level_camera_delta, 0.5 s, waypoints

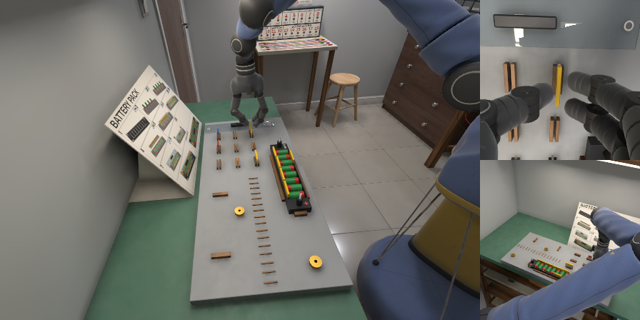R 18 425 735, 6 100 1, 100 -6 7, 12, tips 0 -18 176, 15 16 178, -15 16 178. Base. Camera 1332, -3 64 77, 100 5 0

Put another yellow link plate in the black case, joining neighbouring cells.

R500523498500500500493t500504500i500496500m500495500 B500500500
